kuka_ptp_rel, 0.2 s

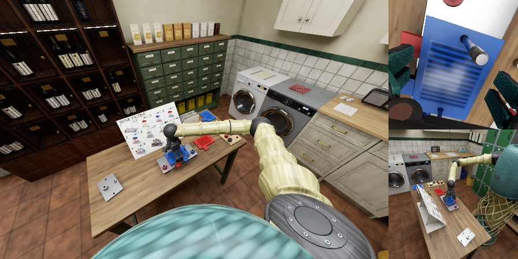R joints 65 42 95 110 69 86 -33, 655 -108 66, 1 0 -100, 98 21 1, 112. Torso joints 825. Base. Camera 126 -32 816, 66 -27 -70, -38 -92 0

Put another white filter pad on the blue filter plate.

PTP_REL {A1 1.89, A2 0.34, A3 0.94, A4 0.73, A5 2.12, A6 2.07, A7 -0.04}
GRIP(104.9)
